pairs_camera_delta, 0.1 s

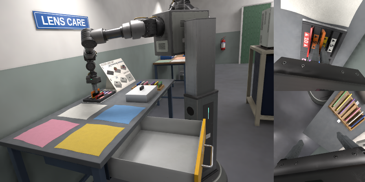R 252 -351 1712, 11 95 28, -85 23 -47, 110. L -333 4 1445, 11 96 27, -91 -2 41, 5. Base. Camera 1288, -10 -96 -28

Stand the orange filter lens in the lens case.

R: position x=+0 y=+0 z=+0 | L: position x=+1 y=+4 z=+2 grip=-5 | base forward=+0 left=+0 turn_left=+0.0
